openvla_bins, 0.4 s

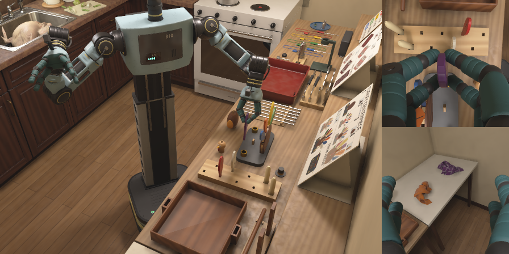R -438 -151 1195, 16 78 -60, -98 18 -2, 112, tips 19 -66 131, 19 66 131, -19 66 131, -19 -66 131. L 221 -30 1483, -18 96 19, -91 -24 34, 3, tips 18 6 130, 19 -14 130, -19 -10 130, -19 9 130. Base. Camera 1168, -1 -78 -62

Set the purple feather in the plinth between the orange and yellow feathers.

128 128 128 128 128 128 255 128 128 128 128 128 128 128 128 128 128 128 128 165 90 174 129 125 126 0 128 128 128 128 128 128 128 128 128 128 128 128 128 128 128
